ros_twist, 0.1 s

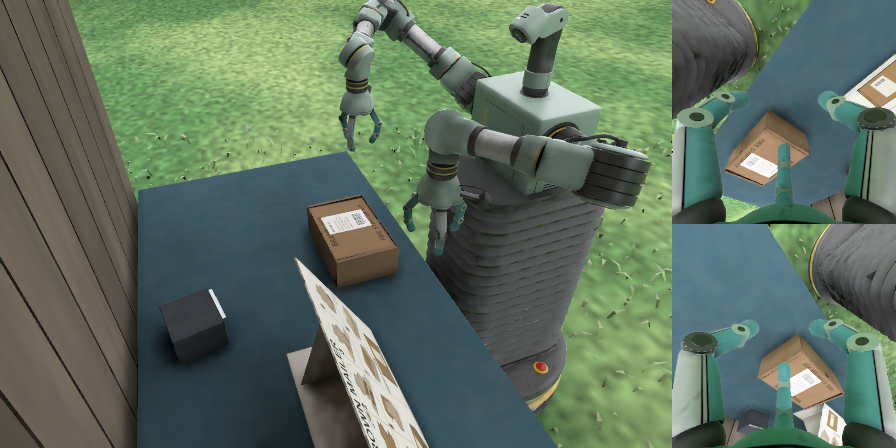R 410 -227 199, 0 0 -100, -34 94 0, 66, tips 0 -41 146, 36 21 147, -36 21 147. L 410 232 199, 0 0 -100, 35 94 0, 88, tips 0 52 147, 45 -26 147, -45 -26 147. Base. Camera 858 941 853, -24 -76 -61, -94 33 -3

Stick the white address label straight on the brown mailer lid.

finished: true
